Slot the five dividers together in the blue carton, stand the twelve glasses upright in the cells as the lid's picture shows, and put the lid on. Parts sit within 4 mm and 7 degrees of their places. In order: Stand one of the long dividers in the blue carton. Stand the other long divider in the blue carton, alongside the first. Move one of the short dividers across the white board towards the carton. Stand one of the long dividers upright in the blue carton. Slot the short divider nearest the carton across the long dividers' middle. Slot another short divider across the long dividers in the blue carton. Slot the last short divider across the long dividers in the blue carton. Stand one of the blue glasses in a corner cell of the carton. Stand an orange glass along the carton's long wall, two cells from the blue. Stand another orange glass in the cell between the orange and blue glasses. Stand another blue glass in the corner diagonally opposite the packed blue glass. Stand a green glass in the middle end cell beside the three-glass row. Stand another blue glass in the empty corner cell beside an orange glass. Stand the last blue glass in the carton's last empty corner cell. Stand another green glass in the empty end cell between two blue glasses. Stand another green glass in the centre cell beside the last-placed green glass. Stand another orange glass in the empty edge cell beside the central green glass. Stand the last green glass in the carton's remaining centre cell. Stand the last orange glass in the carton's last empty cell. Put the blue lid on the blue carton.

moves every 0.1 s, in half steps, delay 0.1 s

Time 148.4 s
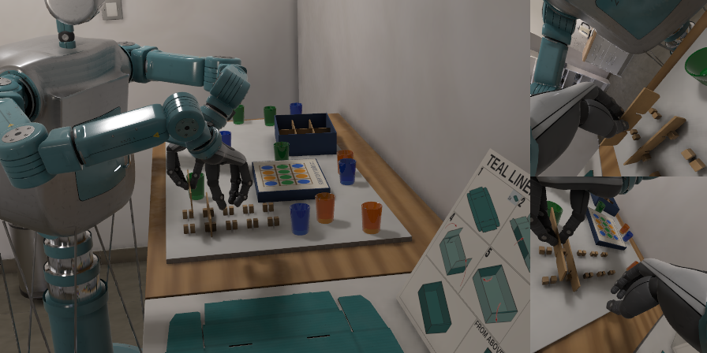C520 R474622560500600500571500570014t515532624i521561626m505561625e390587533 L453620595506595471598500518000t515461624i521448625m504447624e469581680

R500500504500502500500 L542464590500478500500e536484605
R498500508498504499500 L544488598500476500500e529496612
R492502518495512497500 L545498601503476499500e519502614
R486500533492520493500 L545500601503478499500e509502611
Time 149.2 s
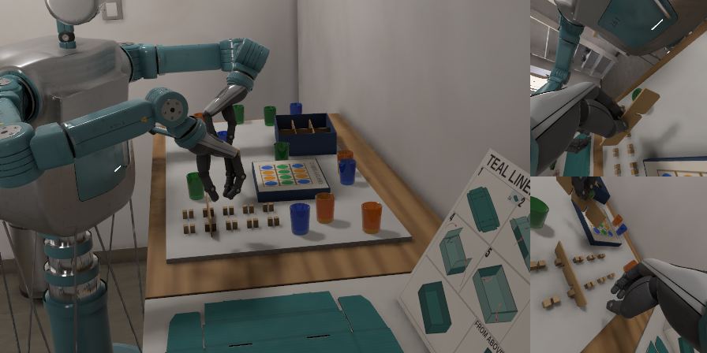C520 R469622572505599489587501549014t515532624i521561626m505561625e384585530 L472615636517595475586498551000t515461624i521448625m504447624e474579726

R477502562486536492500 L546500599502476501500e471500596
R477506562485536494500 L546500599502476501500e466500589
R478512559486534497500 L546500599503476499500e461500586
R481514554487532495500 L546500599503476499500e459500578
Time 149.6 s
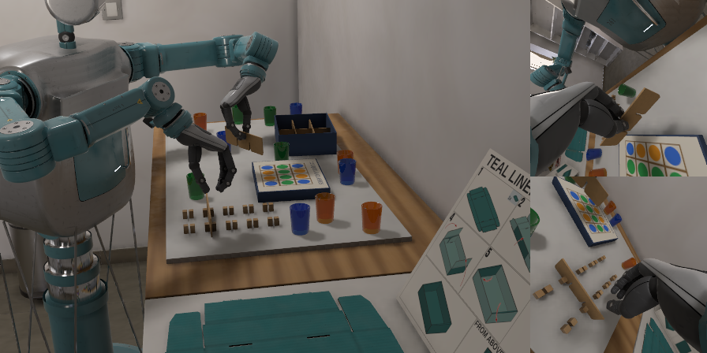C520 R464623585506597477597501526014t515532624i521561626m505561625e392584534 L482615657521595479576498565000t515461624i521448625m504447624e467579745

R485516540490524497500 L546502599501476498500e455500573
R491512525494516499500 L548500598501478498500
R494508510 L546500599502476501500
L546500599502476501500
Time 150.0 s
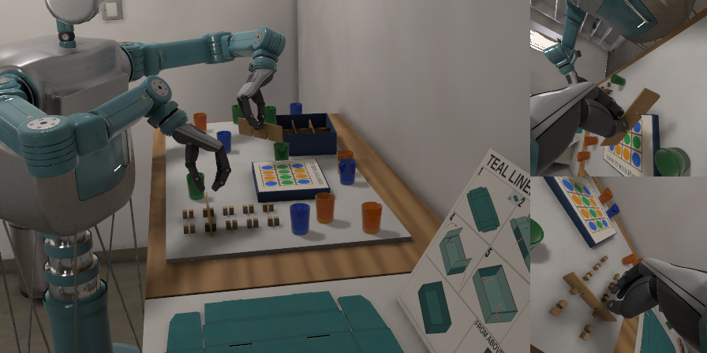C520 R462625590504596471599500513014t515532624i521561626m505561625e398584538 L490615676524595482566497576000t515461624i521448625m504447624e460579757

L547500597503476499500
L546500599503476499500
L546500599501476498500
L546500599501476498500
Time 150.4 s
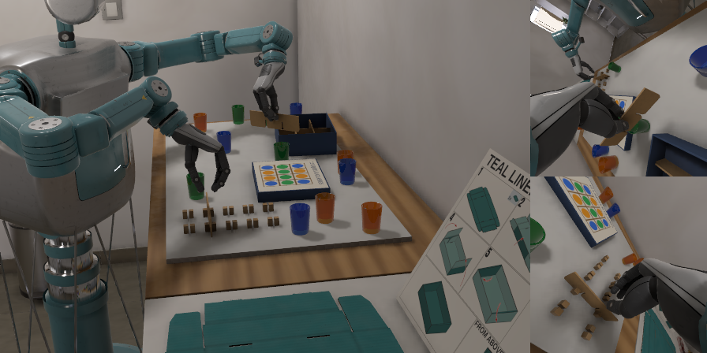C520 R462626591504596471599500513014t515532624i521561626m505561625e398585538 L501616700527595488549497587000t515461624i521448625m504447624e449579768

L548500598503476499500
L548500598503476499500
L547502597503476499500
L546506599502474501500
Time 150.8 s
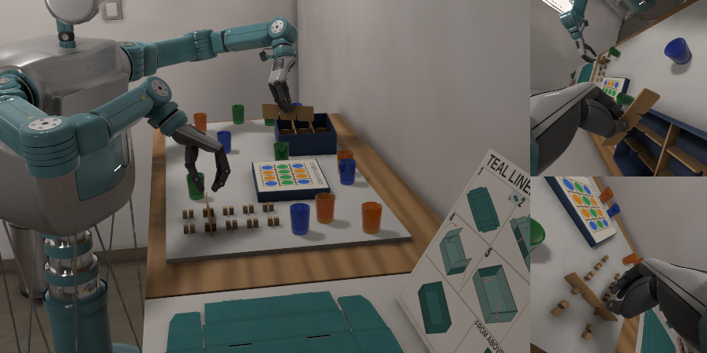C520 R462626590504596471599500513014t515532624i521561626m505561625e398585538 L511616721529595494533496594000t515461624i521448625m504447624e445579771

L544512593500476500500
L542516585501478498500
L531516563503484499500
L519514540503490499500
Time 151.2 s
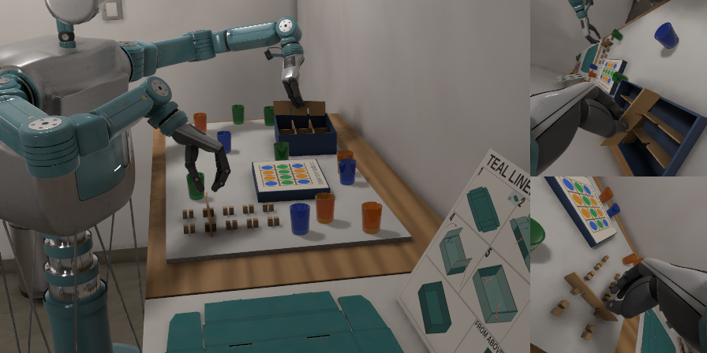C520 R462625591504596471599500513014t515532624i521561626m505561625e398585538 L519619738529596499518496598000t515461624i521448625m504447624e445580771

L508508518
hold
hold
hold
L500502500497500501500
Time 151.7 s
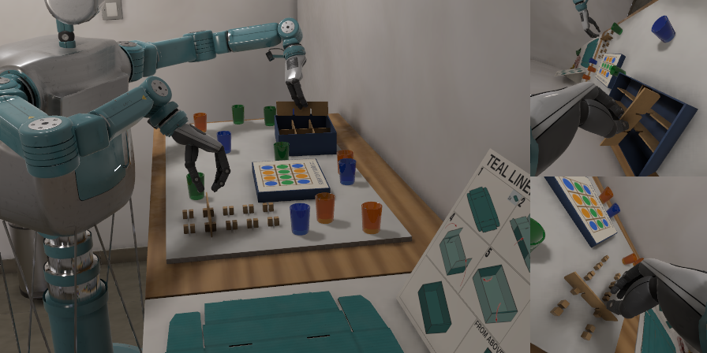C520 R462625590504596471599500513014t515532624i521561626m505561625e398585538 L520620741530595500517495598000t515461624i521448625m504447624e445580771

L501504503495498502500
L501504503492498502500
L500504500492500502500
L500504500494500503500t501489496m501502500
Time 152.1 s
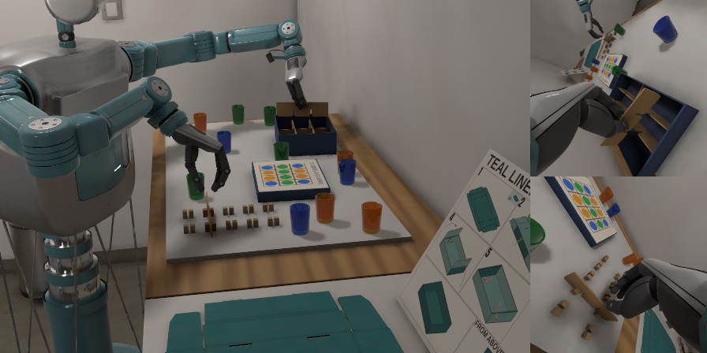C520 R462625591504596471599500513014t515532624i521561626m505561625e398585538 L520620741529596496516500599000t515461624i521448625m504447624e445580771

L502504501494498503500
L502510501
L500516500497498501500m500504498
L498516499500488500500
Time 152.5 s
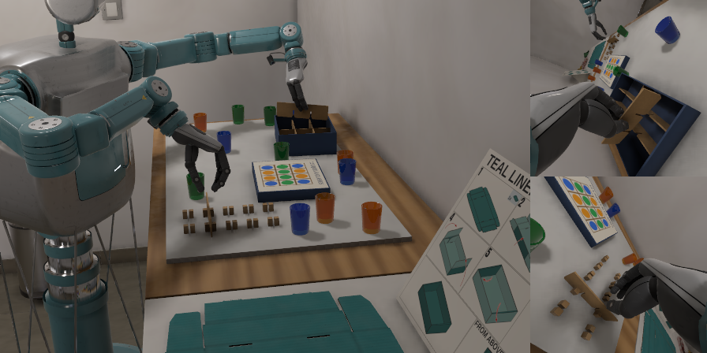C520 R462625591504596471599500513014t515532624i521561626m505561625e398585538 L521622741527596493515503599000t515460624i521448625m505446626e445581771

L498514499500478500500
L500510500500474500500
L500508500500476500500
L500504500500484500500
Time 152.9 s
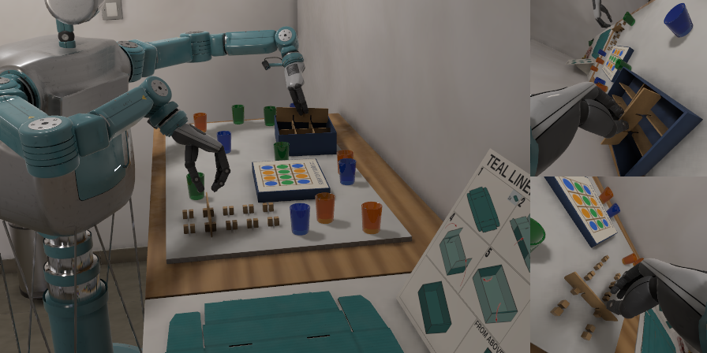C520 R462625591504596471599500513014t515532624i521561626m505561625e398585538 L521625741528596498498503600000t515461624i521448625m504446625e441580774

hold
hold
R500506500 L500500500498500499500
R500510500 L500502500497498498500
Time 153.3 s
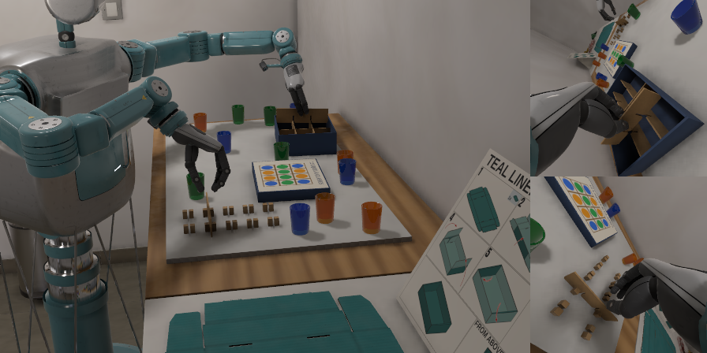C520 R462626590504596471599500513014t515532624i521561626m505561625e398585538 L521625741528596498495504600000t515461624i521448625m504446625e440580775

R500514500
R500514500 L499502502498498499500
R500514500 L500502500497498498500
R500512500
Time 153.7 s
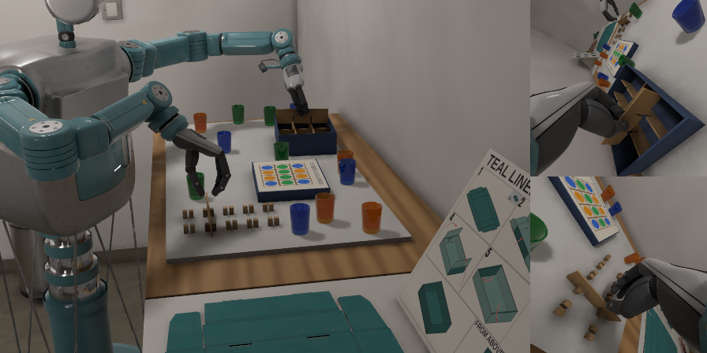C520 R462629591504596471599500513014t515532624i521561626m505561625e398587538 L521625741529596496493506600000t515461624i521448625m504446625e439580775

R499512502 L499500502497498496500
R500512500 L499502502
R500512500 L499506502498498499500
R500514500 L500510500
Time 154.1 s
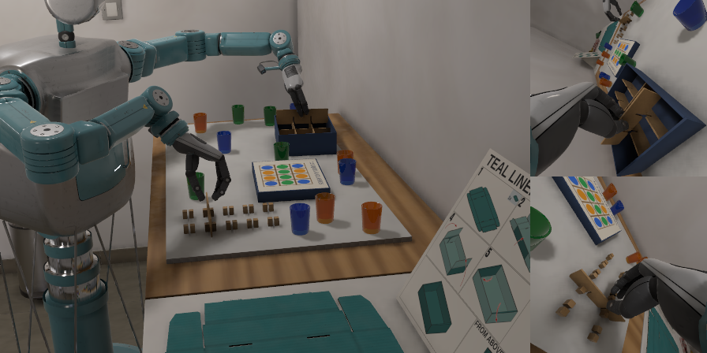C520 R462631591504596471599500513014t515532624i521561626m505561625e398588538 L520626741531595495492507599000t515461624i521448625m504446625e437580776

R500514500 L500516500498500499500
R500514500 L500518500
R500512500 L500518500t503489496i499508497
R500512500 L498518499
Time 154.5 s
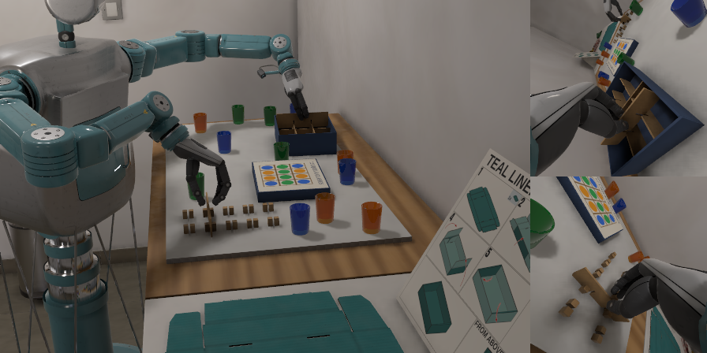C520 R462634591504596471599500513014t515532624i521561626m505561625e398590538 L521629741531595495492508599000t515461624i521448625m504446625e437580776

R500510500 L500520500
R500510500t500502500i500496500m500498500 L500520500
R500508500t500505500i500494500m500495500 L500520500
R500508500i500494500 L500522500
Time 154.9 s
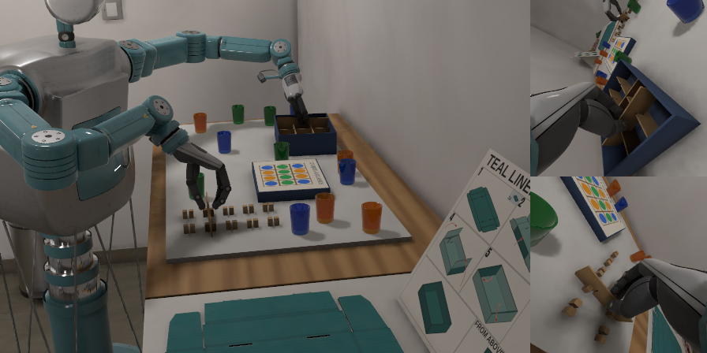C520 R462636591504596471599500513010t515534624i522558626m505560625e397591538 L520633741531595495492508599000t515460624i520447625m504446625e438581776

R500508500t500504500i500493499m500495500 L500524500
R500508500t500504500i500494499m500495500 L500526500
Rt500504500m500495500 L502516501
R500502500t500499500i499500500m500495500
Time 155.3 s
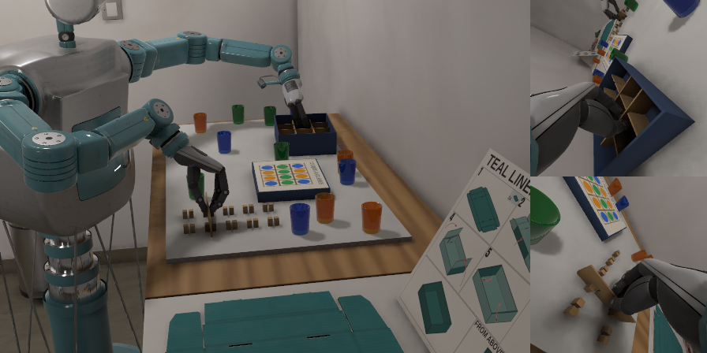C520 R462637591504596471599500513001t515537625i522553625m505554625e397592538 L521637741531595495493508599000t515460624i520448625m504446625e438581776

Rt500504498i499497499m500500499
Rt501509496i499494497m500499498 L500502500
Rt501514495i499491497m500499498
Rm500497499 Lt501495498i500504498m500502499
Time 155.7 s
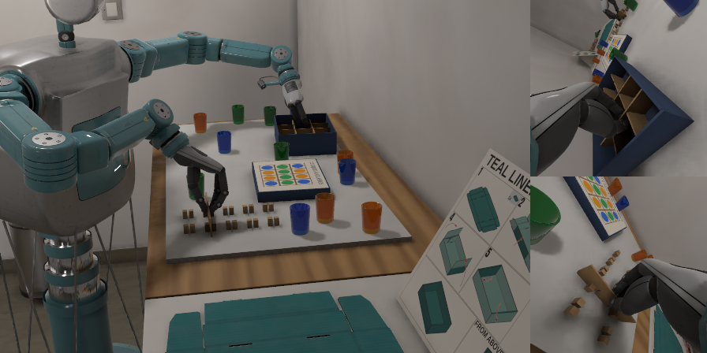C520 R462638591504596471599500513000t515539624i521552625m504553625e397592538 L521637741531595495493508599000t515460624i520448625m504446625e438581776

Rt501511497m500497499 Lt500499500i500500501m500501500
Ri500492496 Lt500501500i500499500m500499500
Rt501511496 Lt500502500i500498500m500498500
Lt500502500i500496500m500497500
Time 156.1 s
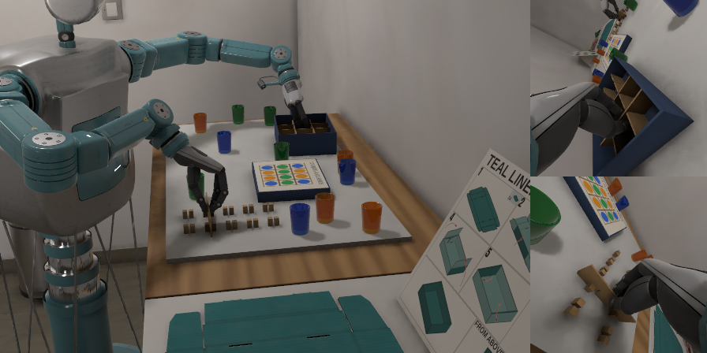C520 R462638591504596471599500513000t515539624i521552625m504553625e397592538 L520637741531595495493508599001t515462624i520447626m504445625e438581776

Lt500502500i500496499m500497500
Lt501505500i500491498m500495500
Li501491499
Lt500502500i501494500
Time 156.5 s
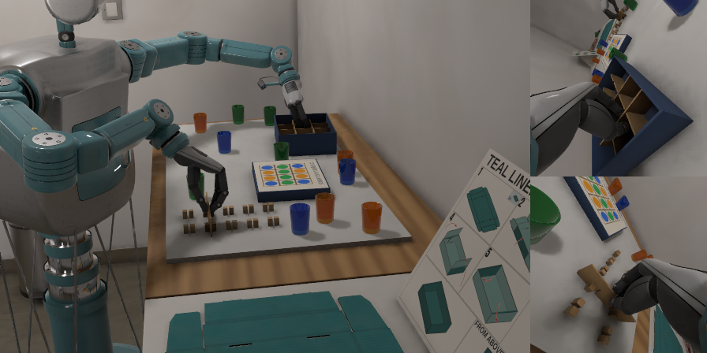C520 R462638591504596471599500513000t515539624i522552625m504553625e397592538 L520637741531595495492508599011t515467624i520441625m504441625e438581776

hold
hold
hold
R500478500 L500476500
R502452501 L499452497t500501500m500499500
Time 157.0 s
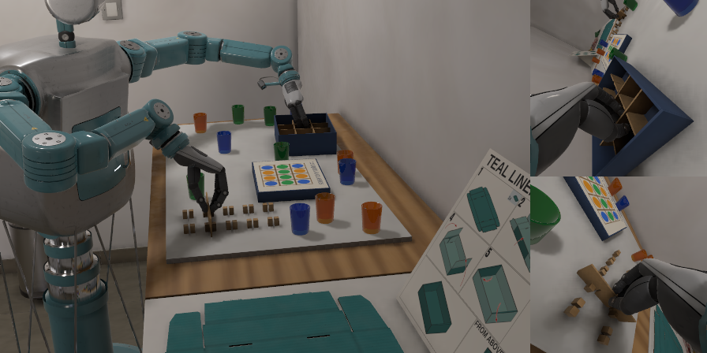C520 R462637591504596471599500513000t515539624i522552625m504553625e397592538 L520637741531595495493508599012t515467624i521439626m504440625e438581776

R514424499500496500500e508456498 L495432488
R530412496500490500500e511448501 L488428473501498503500
R558418491500484500500e516454509 L479448447502494505500
R581438490500478500500e522468514 L470476422501490507500
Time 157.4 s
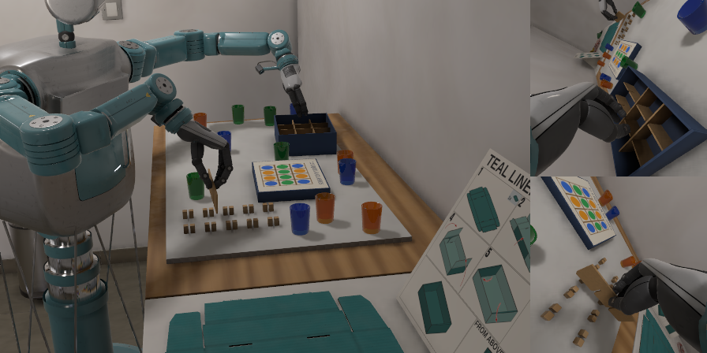C520 R466621590505596471598500518000t515539624i522552625m504553625e399584538 L519623737530595496491507599014t515468624i521439626m504439625e436580776

R598466488501474498500e529486523 L465494407501488507500
R606488486501470498500e533498527 L463500402501488507500
R607502484501470498500e536504534 L462500401498490508500
R607506484501470498500 L460500400498490508500
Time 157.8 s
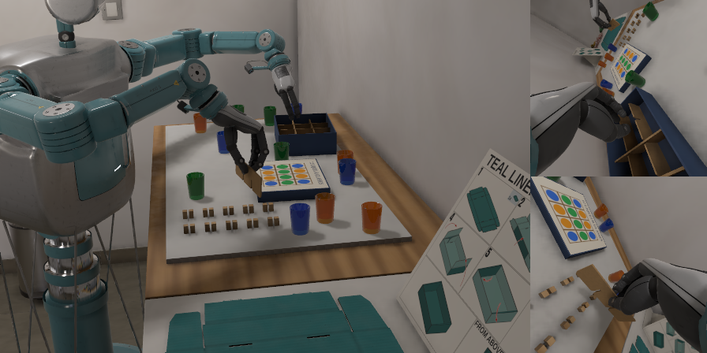C520 R487615588510596473593500536000t515539624i522552625m504553625e405580543 L511622718526597499483506598014t515468624i521439626m504439625e435579777

R605512485501470498500 L460498400500488509500
R595518486499472497500 L460500400500488509500
R570520489499480497500 L462500401498488508500
R544516495499488497500 L462500401498490508500
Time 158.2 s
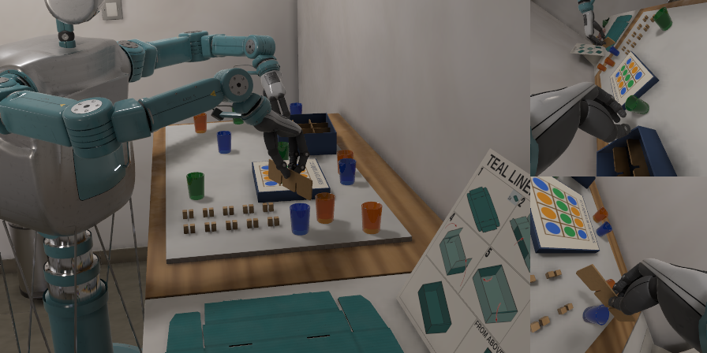C520 R508617585516596476584500554000t515539624i522552625m504553625e414581553 L503622697520598501474505597014t515468624i521439626m504439625e441580774

R520510497 L462498401500490509500e552508460
R505506498500498500500 L462500401500488509500e557506452
L462500401498488508500e558508441
R500500500 L460500400498488508500e558510436
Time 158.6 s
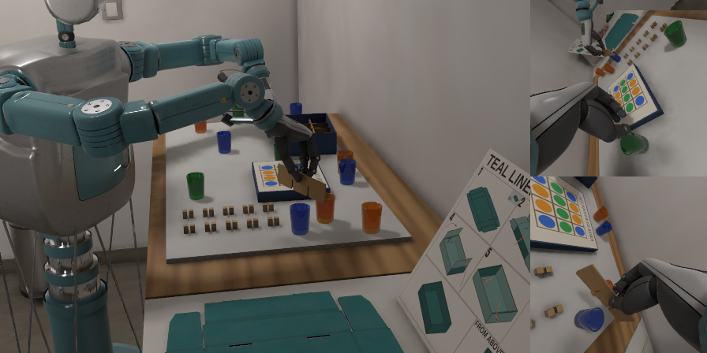C520 R512619584517596477582499558000t515539624i522552625m504553625e418582558 L494622673514599502466503594014t515468624i521439626m504439625e455583762

L460498400498488508500
L462500401498488508500
L462500401498490508500
L461500402498490508500
